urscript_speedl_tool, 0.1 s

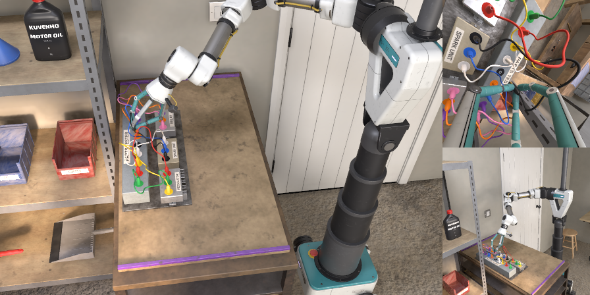R -273 1059 1189, -57 82 -8, -81 -58 -12, 9, tips 0 -12 197, 8 5 199, -10 5 199. Base. Camera 1229, 1 70 72, 100 -2 0

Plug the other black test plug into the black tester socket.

speedl(in_tool([0.000, 0.000, 0.000, 0.00, 0.00, 0.00]), a=5)
rq_move(255)
set_thumb([0.000, 0.000, 0.000])
set_index([0.000, 0.000, 0.000])
set_middle([0.000, 0.000, 0.000])
set_base([0.000, 0.000, 0.00])
